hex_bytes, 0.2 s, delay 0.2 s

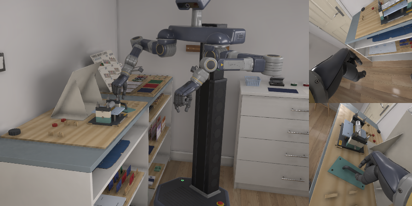R -197 490 1843, 0 100 0, -60 0 -80, 11, tips 15 28 124, 16 66 126, 7 43 74, -9 41 66, -21 39 59. L 134 426 1406, 1 100 0, 96 0 29, 12, tips 15 -28 124, 15 -66 126, 6 -44 74, -10 -40 66, -22 -39 59. Base. Camera 569, 0 27 96, 100 -1 0

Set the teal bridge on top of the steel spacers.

7FD805861800800800F4D7FF8218008007E1800800800800800800800800800800800800800800800800DEF800800800800800800800800800800800800800800800800800800
